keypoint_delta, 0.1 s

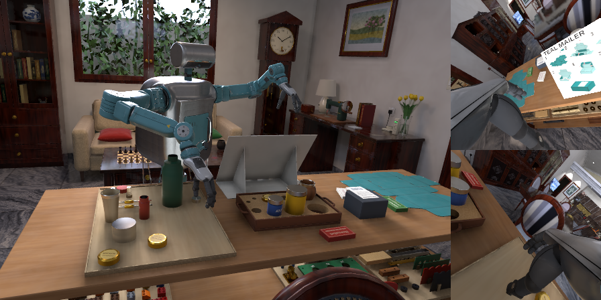R -49 447 956, 1 100 1, 56 0 -83, 75, tips 15 2 124, 23 92 126, 6 92 125. L 348 240 1695, 0 100 0, -73 0 68, 96, tips 15 12 123, 23 -106 124, 6 -106 125. Base. Camera 1391, 2 28 96, 100 -6 0

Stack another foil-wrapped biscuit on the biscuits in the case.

R451506461522500515476500483t500500500i500500500m500500500 L500500500 B500500500
